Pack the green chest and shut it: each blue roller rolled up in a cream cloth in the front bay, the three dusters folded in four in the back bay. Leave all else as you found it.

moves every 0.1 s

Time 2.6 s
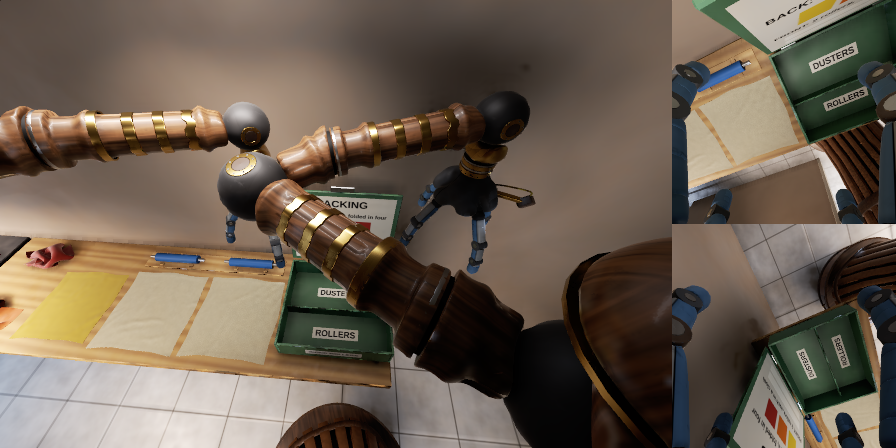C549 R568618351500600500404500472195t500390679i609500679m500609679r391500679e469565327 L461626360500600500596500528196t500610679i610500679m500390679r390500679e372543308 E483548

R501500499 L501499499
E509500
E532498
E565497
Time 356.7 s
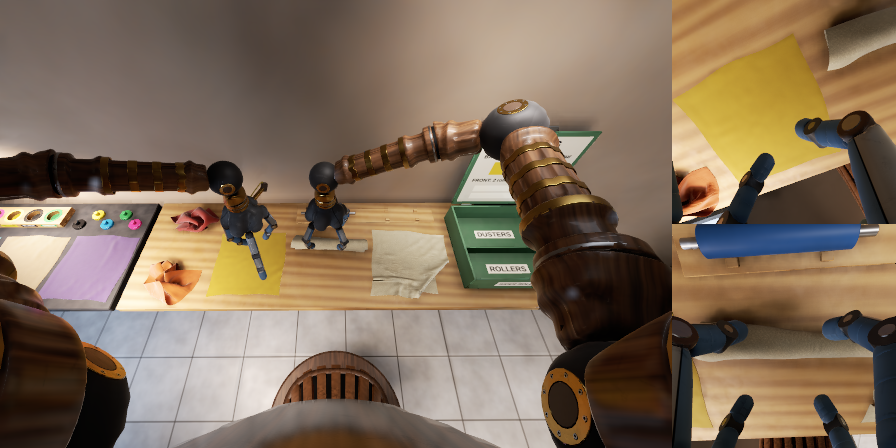C557 R494693369500600500566500425109t500436679i567500679m500565679r434500679e585574350 L436681357500600500594500533040t500530679i646500657m500471679r354500657e353566311 E500556

R501510499t500505500i495500500m500495500r505500500
R501512499t500503500i495500500m500495500r505500500
R501514499t500503500i495500500m500495500r505500500
R501514499i495500500r505500500
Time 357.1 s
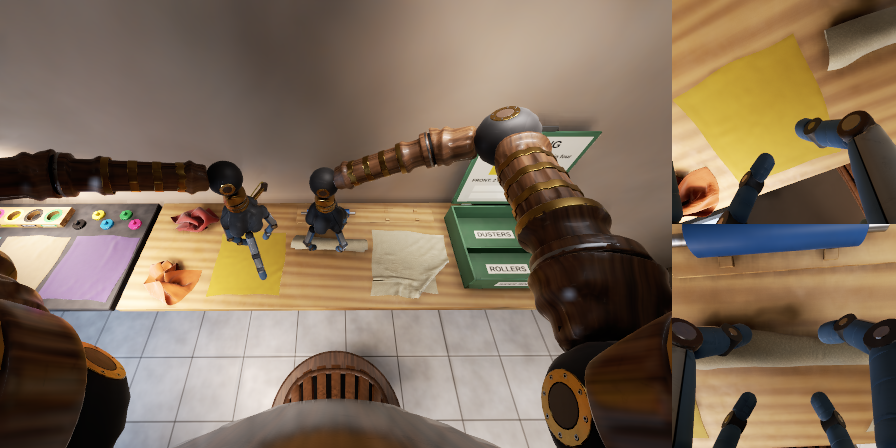C557 R494699369500600500566500425099t500441679i561500679m500560679r440500679e583578350 L436681357500600500594500533040t500530679i646500657m500471679r354500657e353566311 E500556

R501511499t500506499i493500499m500493499r508500499
R501505499t500501500i498500500m500499500r502500500
R501501499
hold
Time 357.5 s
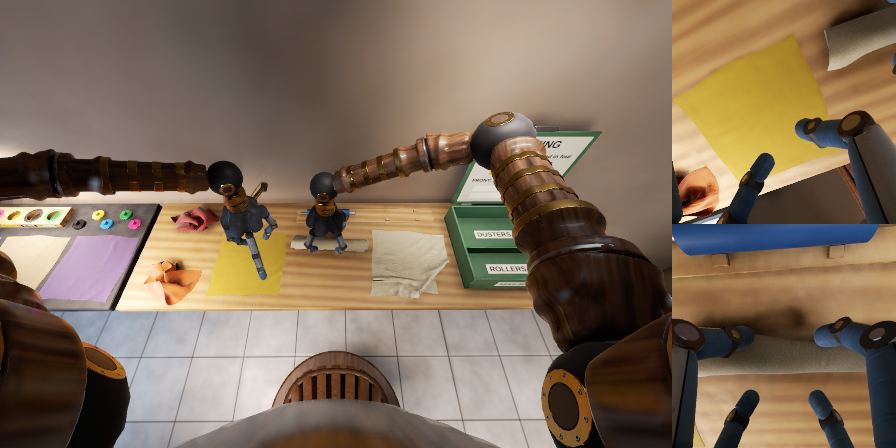C557 R494702369500600500566500425094t500443679i557500679m500557679r444500679e583580350 L436681357500600500594500533040t500530679i646500657m500471679r354500657e353566311 E500556

hold
R501502499
R501506499i499500500
R501509500
R501509500
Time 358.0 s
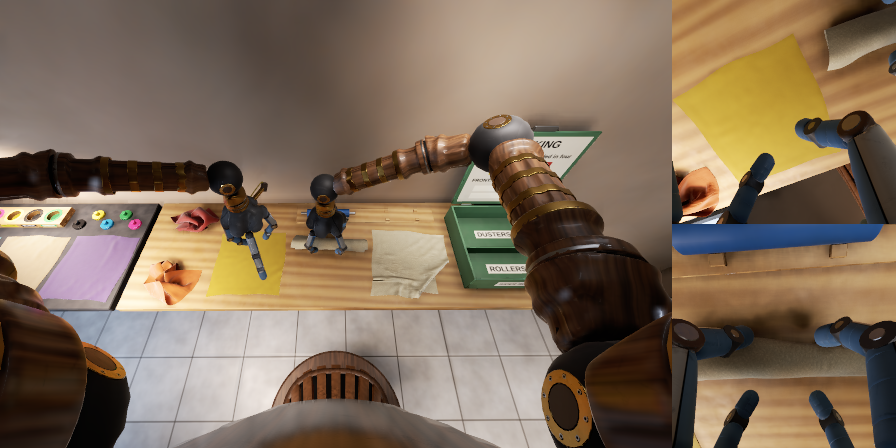C557 R494705369500600500566500425094t500443679i557500679m500557679r443500679e582581349 L436681357500600500594500533040t500530679i646500657m500471679r354500657e353566311 E500556

R501509500
R501508500
R501506499
R501504499
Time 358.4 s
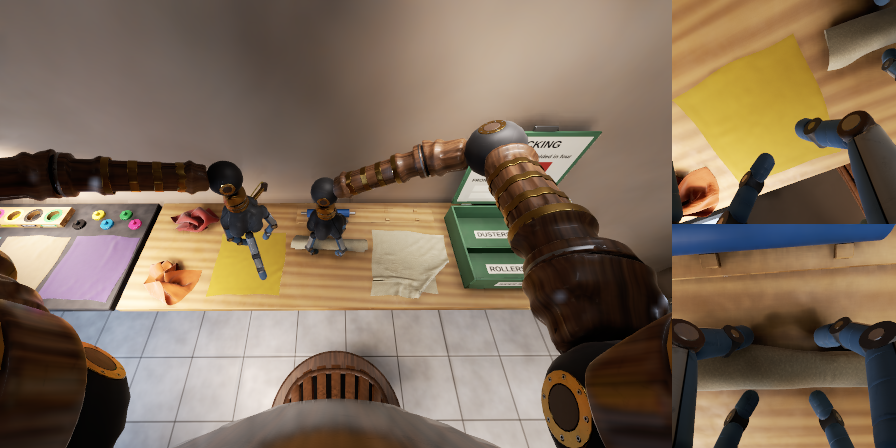C557 R494708369500600500566500425094t500443679i556500679m500557679r443500679e581584349 L436681357500600500594500533040t500530679i646500657m500471679r354500657e353566311 E500556

R501502499
hold
Rt500502500i497500500m500497500r503500500
Rt500503499i496500499m500496499r505500499
Rt500509498i487500497m500487497r513500497
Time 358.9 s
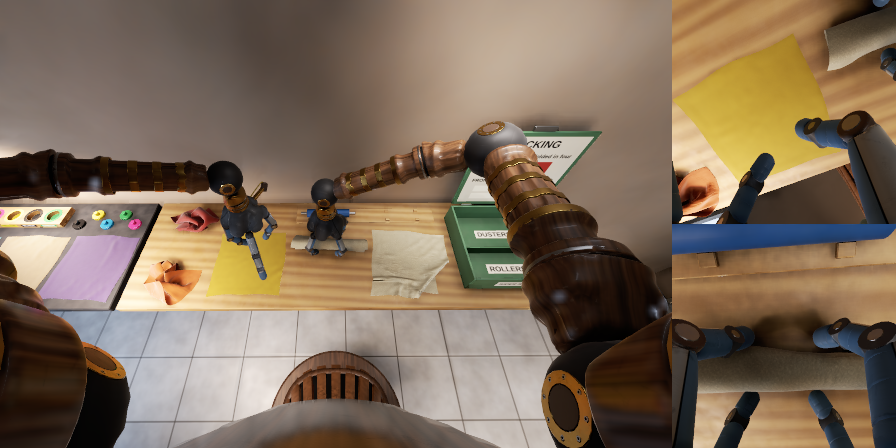C557 R494709369500600500566500425091t500445679i554500679m500555679r445500679e581584349 L436681357500600500594500533040t500530679i646500657m500471679r354500657e353566311 E500556

Rt500501500i497500500m500497500r503500500
Rt500506499i491500498m500491498r509500498
Rt500499502i503500502m500503502r497500502
Rt500502500i497500500m500497500r503500500
Rt500507499i489500498m500489498r511500498
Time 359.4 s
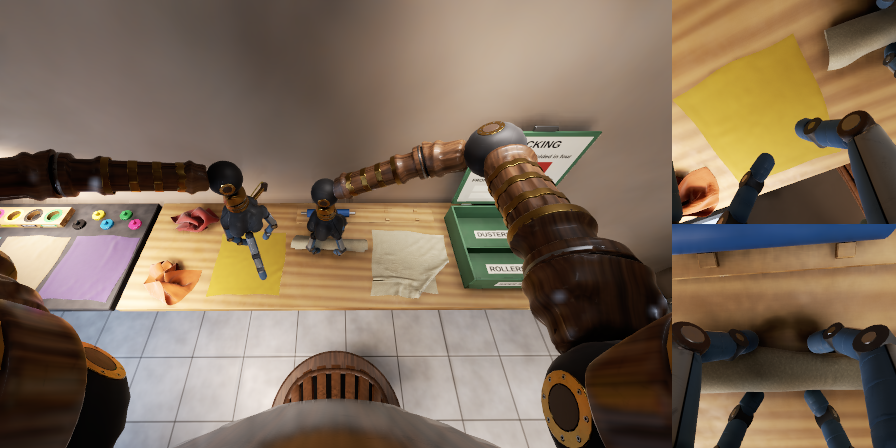C557 R494709369500600500566500425079t500450679i548500678m500549678r452500678e581584349 L436681357500600500594500533040t500530679i646500657m500471679r354500657e353566311 E500556

Rt500504501i498500501m500498501r502500501
Rt500503500i497500500m500497500r503500500
Rt500508498i490500497m500490497r511500497
Rt500517494i477500491m500478491r523500491
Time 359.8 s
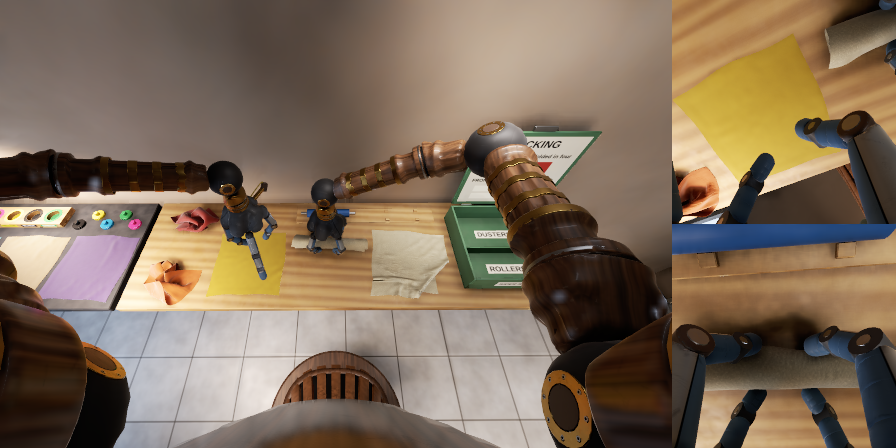C557 R494709369500600500566500425066t500456678i541500677m500541677r459500678e581584349 L436681357500600500594500533040t500530679i646500657m500471679r354500657e353566311 E500556

Rt500517494i477500491m500477491r523500491
Rt500513496i479501492m502481493r520499492
Rt500510496i483503493m503486495r517497493
Rt500512496i480503492m504484494r519497492
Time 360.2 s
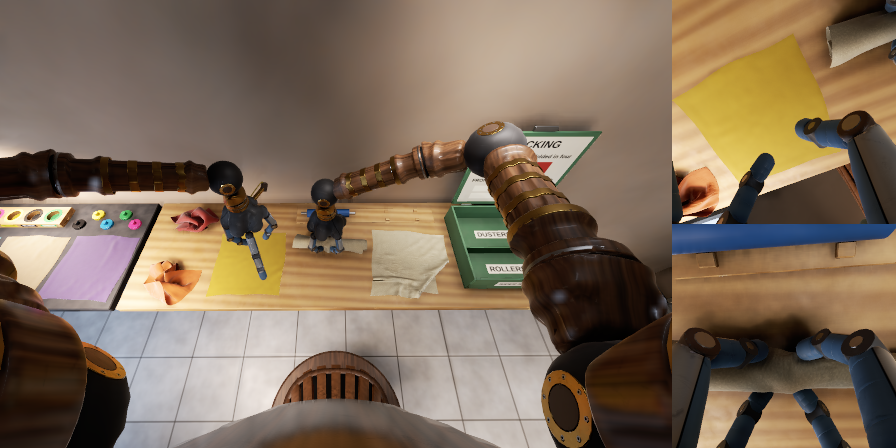C557 R494709369500600500566500425049t500464676i534497676m496532675r466503676e581584349 L436681357500600500594500533040t500530679i646500657m500471679r354500657e353566311 E500556

Rt500513495i479503491m504483493r521497491
Rm504482493
Ri479503491m504482492
Rt500513495m504481492r522496490
Ri479504491
hold
Rt500514494i478504491r523496490
Ri478504490m505481491
hold
Rt500514494m505480491
Rr523496489
hold
hold
Rt500515494
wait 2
R501497499i477504490
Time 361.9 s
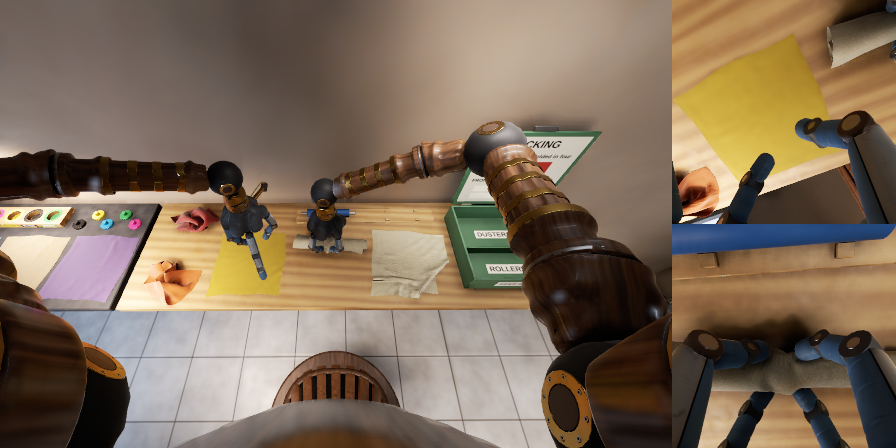C557 R494709369500600500566500425047t500465677i533496677m495532676r466504677e581584349 L436681357500600500594500533040t500530679i646500657m500471679r354500657e353566311 E500556

R502493498r524496489
R502489498
R502486498t500514494m505480491
R503484498t500514494i477505489m505480491r524494489
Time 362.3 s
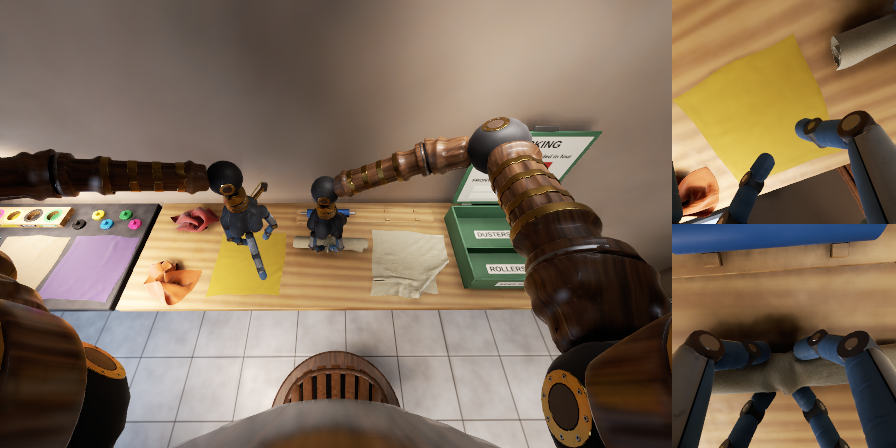C557 R494705369500600500566500425044t500467677i532495677m495530676r467506677e582582349 L436681357500600500594500533040t500530679i646500657m500471679r354500657e353566310 E500556

R503482498
R502483498t500514494i477506489r524493489
R502486499t500515493
R502488499m505481490
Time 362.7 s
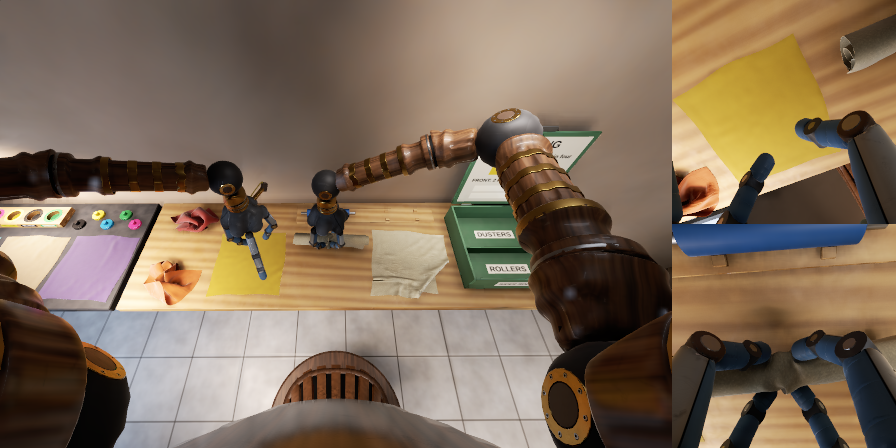C557 R495699368500600500566500425042t500467677i530494677m495529676r468507677e585578349 L436681357500600500594500533040t500530679i646500657m500471679r354500657e353566310 E500556

R502491498
R501495498i478506489m505481490
R501497499
hold
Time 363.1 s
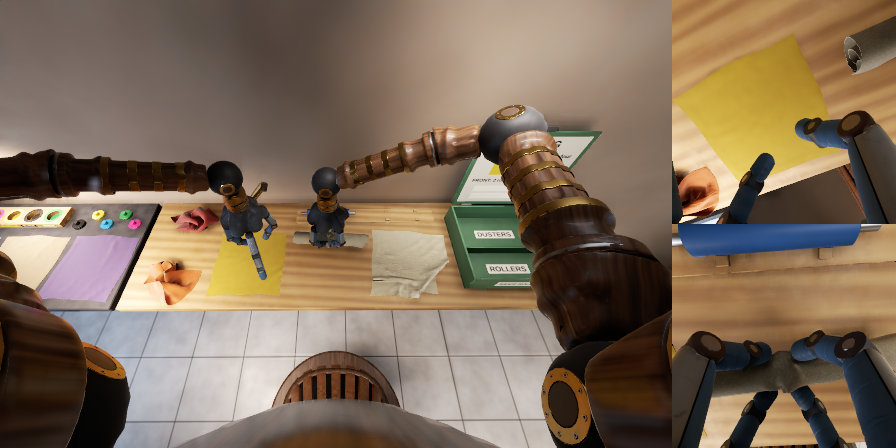C557 R495697368500600500566500425041t500468677i530494677m495528676r468508677e585576349 L436681357500600500594500533040t500530679i646500657m500471679r354500657e353566310 E500556

hold
Rr524492488
R502498498
R505494497
R510489496
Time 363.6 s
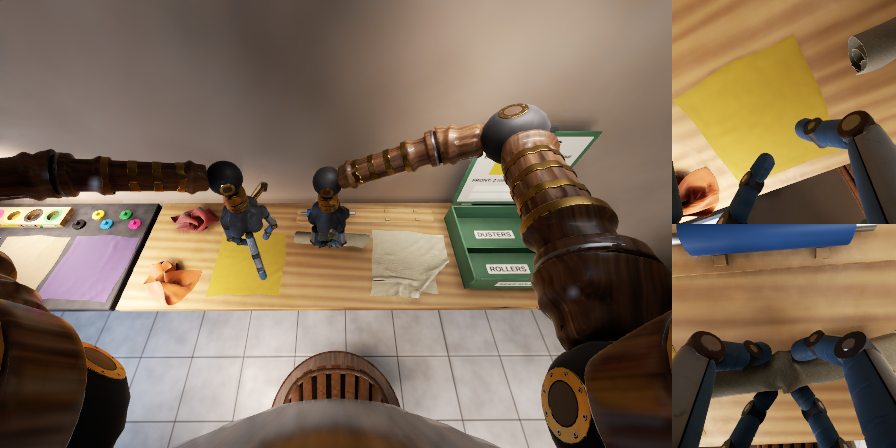C557 R497696368500600500566500425041t500468677i530494677m495528676r468508677e586576349 L436681357500600500594500533040t500530679i646500657m500471679r354500657e353566310 E500556

R515485494
R519483493
R521482492
R523482492
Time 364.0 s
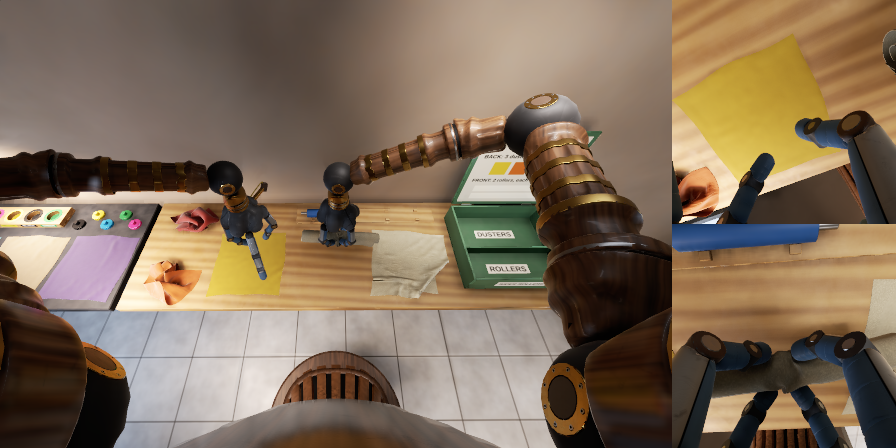C557 R504689365500600501566501425041t500468677i530494677m495528676r468508677e594570348 L436681357500600500594500533040t500530679i646500657m500471679r354500657e353566310 E500556

R526482492
R527483491r524492489
R527486492
R528489491
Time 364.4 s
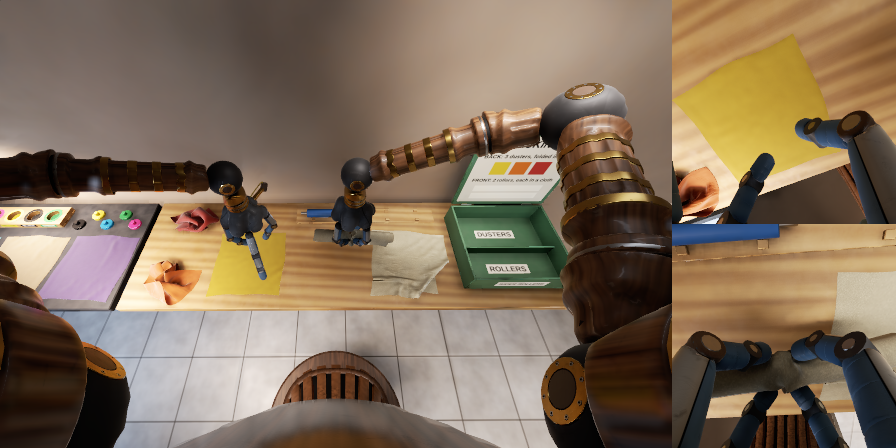C557 R516683362500600501566501425040t500468677i530494677m495528676r468508677e605564344 L436681357500600500594500533040t500530679i646500657m500471679r354500657e352566310 E500556

R530491492
R531493492
R534494491500501501500
R537493491
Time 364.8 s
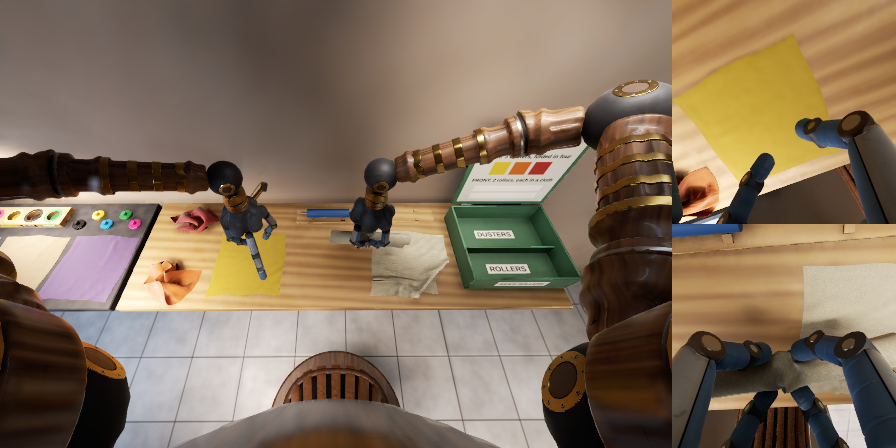C557 R530680358499600501565501424040t500468677i530494677m495528676r468508677e618559338 L436681357500600500594500533040t500530679i646500657m500471679r354500657e352566310 E500556

R539494491
R541494491499500500500
R543494491
R544495491500501501500
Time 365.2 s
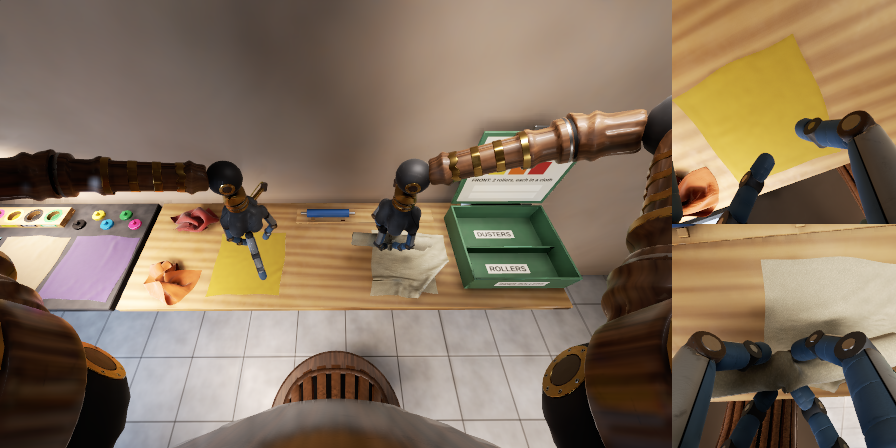C557 R547678355498600500565502424040t500468677i530494677m495528676r468508677e632554328 L435681357500600500594500533040t500530679i646500657m500471679r354500657e352566310 E500556

R545495491
R545495491
R545496491
R545496491499500500500
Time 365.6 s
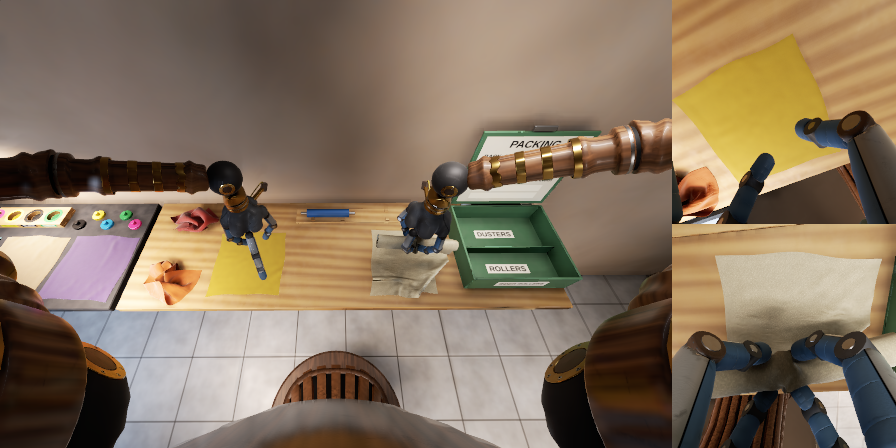C557 R567677351497600500565502424040t500468677i530494677m495528676r468508677e646549314 L435681357500600500594500533040t500530679i646500657m500471679r354500657e352566311 E500556

R545496492499501501500
R545496493
R543497493
R540497493500500500500i478506489
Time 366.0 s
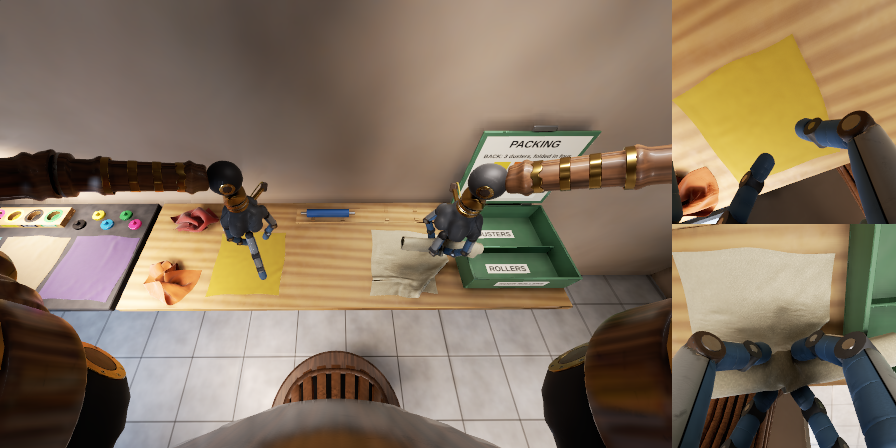C557 R586676348496600500564503423040t500468677i530494677m495528676r468508677e656545299 L435681357500600500594500533040t500530679i646500657m500471679r354500657e352566311 E500556

R538497494
R537498495500501500500
R536499496
R535498497
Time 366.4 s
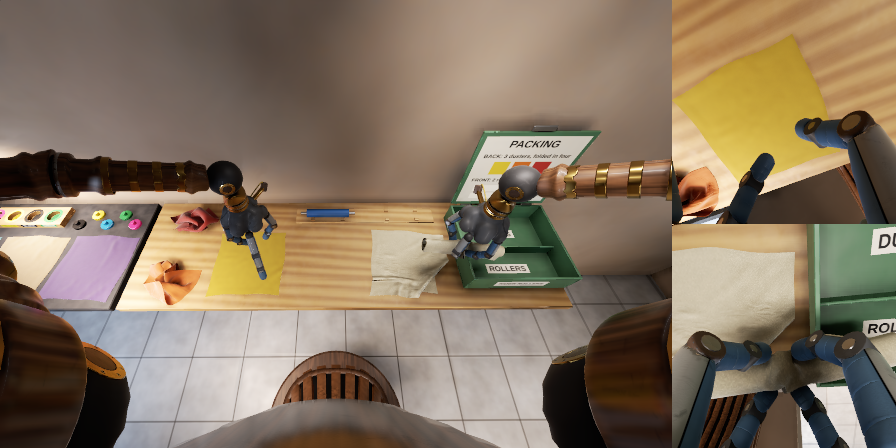C557 R603676347495600500563503423040t500468677i530494677m495528676r468508677e661542287 L435681357500600500594500533040t500530679i646500657m500471679r354500657e352566311 E500556

R535498497
R535499496
R536500496
R536500497
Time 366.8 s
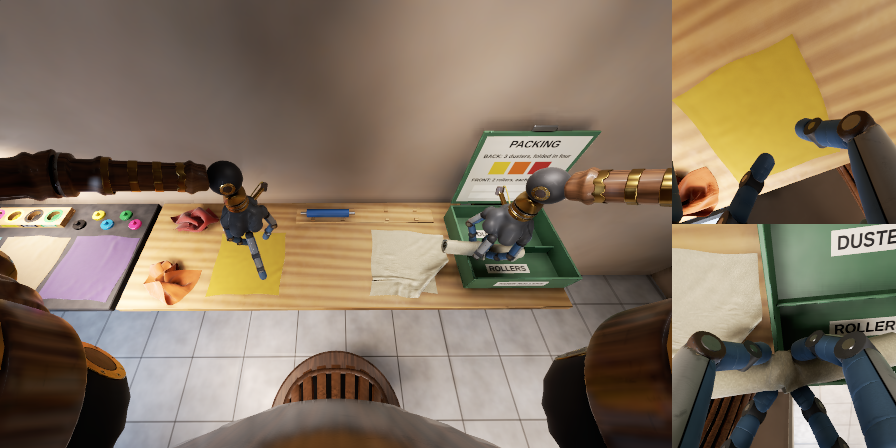C557 R618677346495600500564503423040t500468677i530494677m495528676r468508677e665540277 L435681357500600500594500533040t500530679i646500657m500471679r354500657e352566311 E500556

R535499498
R534500498
R533500498
R531500498
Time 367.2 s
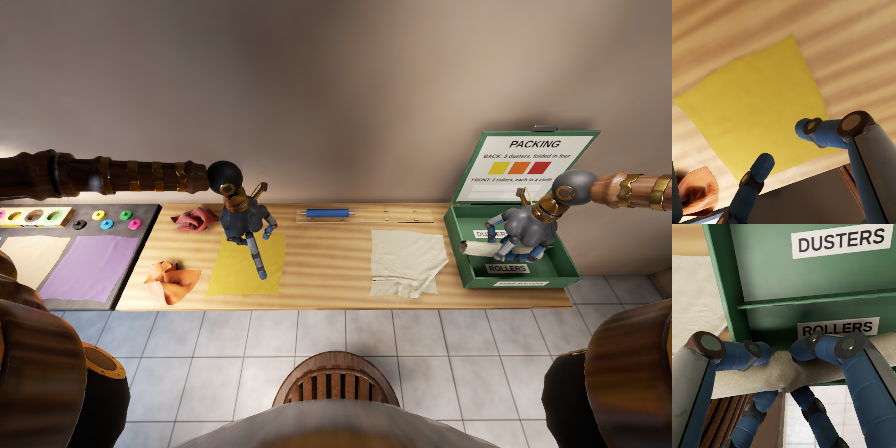C557 R634677345495600500564503423040t500468677i530494677m495528676r468508677e667541270 L435681357500600500594500533040t500530679i646500657m500471679r354500657e352567311 E500556

R529500498
R526501498
R522501498
R519501498
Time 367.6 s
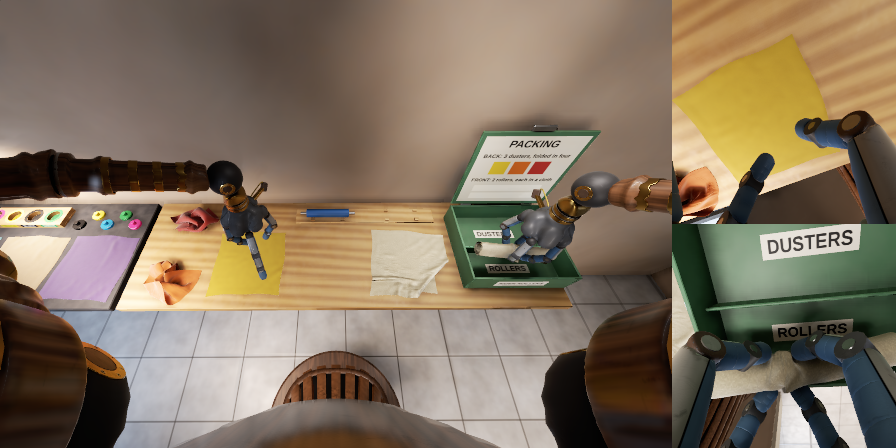C557 R645679345495600500563503423040t500468677i530494677m495528676r468508677e668543266 L435681357500600500594500533040t500530679i646500657m500471679r354500657e352567311 E500556

R515501499
R511501498
R508503498
R506505499
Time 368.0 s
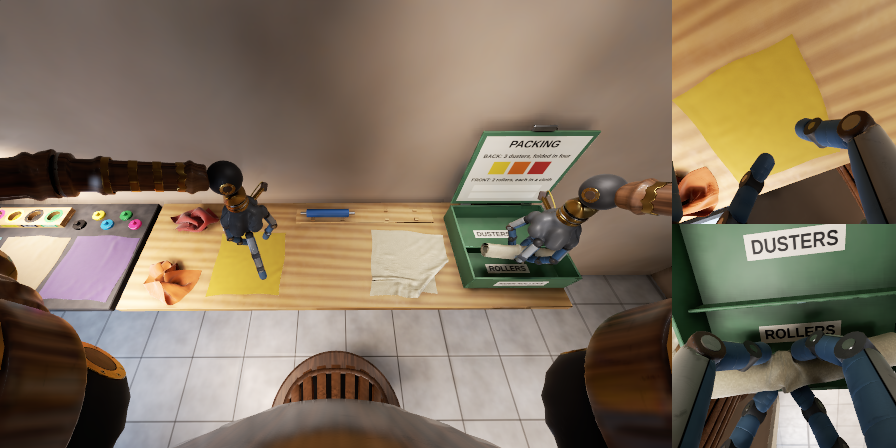C557 R650681344495600500563503423040t500468677i530494677m495528676r468508677e669545264 L435681357500600500594500533040t500530679i646500657m500471679r354500657e352567311 E500556

R505508499
R505510499
R503513498501500500500
R503514498
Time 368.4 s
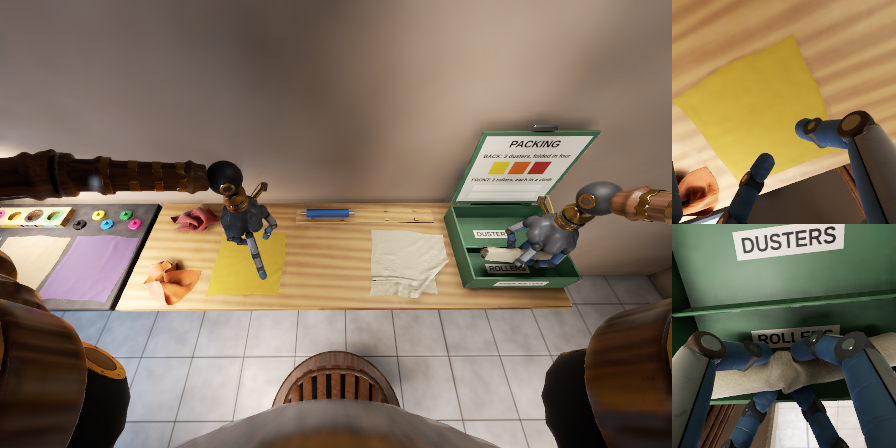C557 R652687344494600500563504423040t500468677i530494677m495528676r468508677e670549264 L435681357500600500594500533040t500530679i646500657m500471679r354500657e352567311 E500556

R504515499
R502515499
R501514499
R501512499e501518500
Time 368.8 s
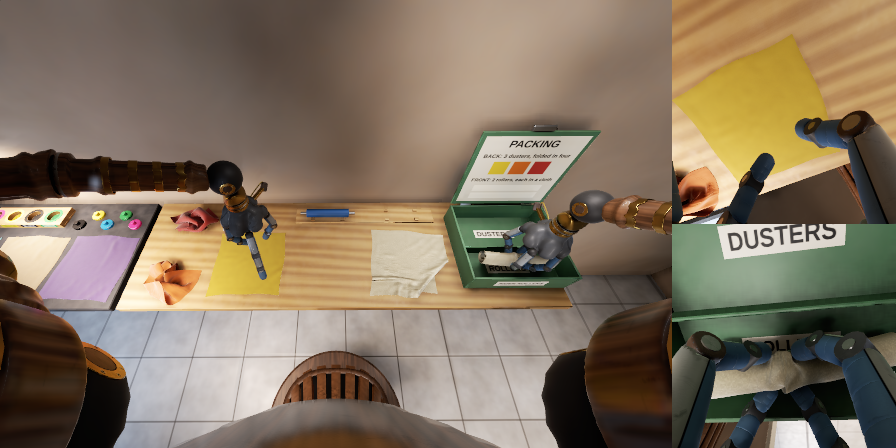C557 R654694344495600500563504423040t500468677i530494677m495528676r468508677e670555265 L435681357500600500594500533040t500530679i646500657m500471679r354500657e352567311 E500556

R500509499e502523495
R501506499e501518498
R500502499e500508502
Re500503503
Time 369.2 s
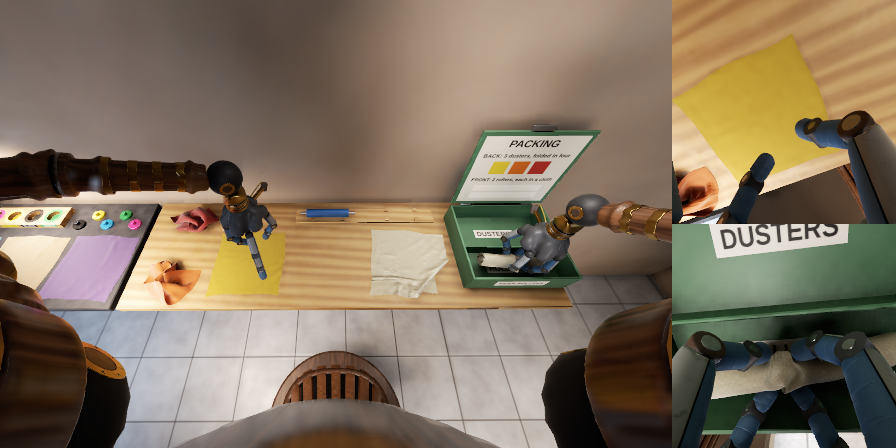C557 R654697344495600500563504423040t500468677i530494677m495528676r468508677e670561263 L435680357500600500594500533040t500530679i646500657m500471679r354500657e351566311 E500556

hold
R499498499
hold
hold
hold
